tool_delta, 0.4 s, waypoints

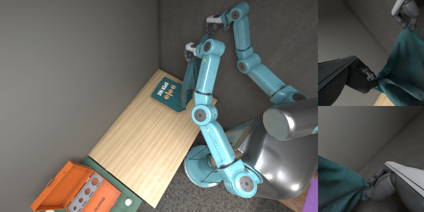R 286 691 810, -6 100 6, -69 -8 72, 0, tips 15 28 124, 21 43 123, 4 44 124. L 155 679 600, -7 99 8, 59 11 -80, 0, tips 16 -35 124, 22 -50 125, 4 -46 125. Base. Camera 1385, -2 91 42, 100 2 0

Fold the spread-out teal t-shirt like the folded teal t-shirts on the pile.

R500500498500500500501t505540481i497478486m501490493 L500500499t505459478i495530483m502513492 B500500500
